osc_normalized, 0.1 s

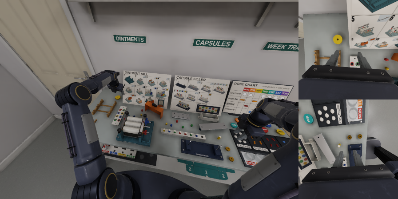R 412 -419 173, 0 1 -100, -100 0 0, 31. L 665 389 146, 34 7 -94, -7 -99 -10, 59. Base. Camera 54 15 707, 71 13 -69, 18 -98 0

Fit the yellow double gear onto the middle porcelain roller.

[0.000, 0.000, 0.000, 0.000, 0.000, 0.000, 0.44, 0.110, 0.118, -0.018, -0.036, -0.121, 0.104, -0.08, 0.000, 0.000, 0.000]
